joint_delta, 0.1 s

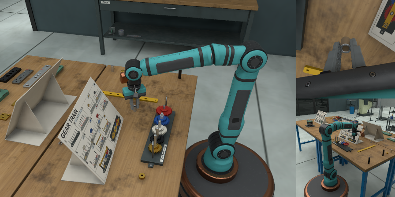R joints -25 -8 110 0 78 70, 522 213 942, 1 0 -100, 71 71 1, 18. Base. Camera 14 1190 1818, 32 -73 -60, -91 -40 0

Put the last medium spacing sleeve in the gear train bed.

R439453506504545515490 B500500500
